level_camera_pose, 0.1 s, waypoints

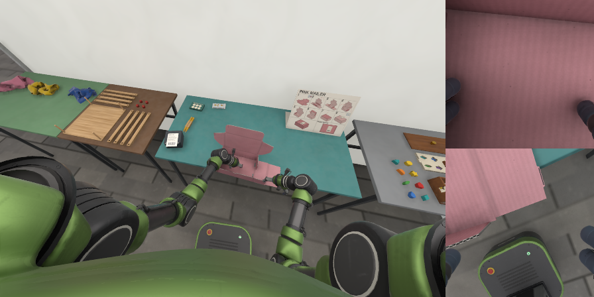R 301 848 273, 2 99 13, 86 5 -50, 111, tips 0 -65 146, 12 64 147, -12 64 147. L 63 929 452, 6 95 31, 96 3 -27, 109, tips 0 63 145, 12 -62 147, -12 -64 146. Base. Camera 1749, 0 85 53, 100 0 0
R575712318502599513586505450111t500500500i500500500m500500500 L516732363506595531596503473109t500500500i500500500m500500500 B500500500

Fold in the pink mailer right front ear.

R576719320503599513588503453111t500501500i500501500m500499500 L515735363506595530596503472109m500502501 B501500500
